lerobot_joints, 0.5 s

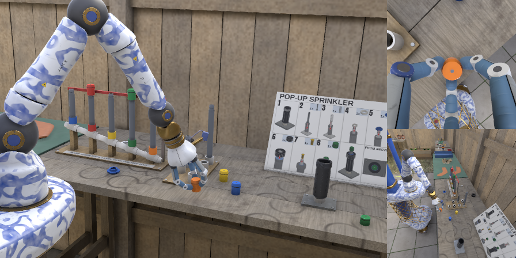R joints 41 27 4 123 -10 3 127, 454 -299 58, 37 -26 -89, -86 -46 -22, 25, tips 0 -20 145, 17 12 146, -18 10 146. Torso joints 500. Base. Camera -616 -843 581, 85 44 -28, 47 -88 3
{"j1.pos": 41.3, "j2.pos": 27.0, "j3.pos": 4.1, "j4.pos": 122.8, "j5.pos": -10.3, "j6.pos": 3.1, "j7.pos": 126.8, "grip.pos": 17, "thumb_x.pos": 0.0, "thumb_y.pos": -19.6, "thumb_z.pos": 145.5, "index_x.pos": 17.1, "index_y.pos": 11.9, "index_z.pos": 145.8, "middle_x.pos": -17.7, "middle_y.pos": 10.2, "middle_z.pos": 145.8, "t1.pos": 499.5, "forward.pos": 0.0, "left.pos": 0.0, "turn_left.pos": 0.0}

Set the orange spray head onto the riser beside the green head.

{"j1.pos": 43.9, "j2.pos": 14.2, "j3.pos": 15.7, "j4.pos": 122.5, "j5.pos": -5.4, "j6.pos": 16.9, "j7.pos": 119.9, "grip.pos": 7, "thumb_x.pos": 0.0, "thumb_y.pos": 9.2, "thumb_z.pos": 127.7, "index_x.pos": -17.7, "index_y.pos": -11.5, "index_z.pos": 116.8, "middle_x.pos": 17.5, "middle_y.pos": -8.9, "middle_z.pos": 117.8, "t1.pos": 499.5, "forward.pos": 0.0, "left.pos": 0.1, "turn_left.pos": 0.0}
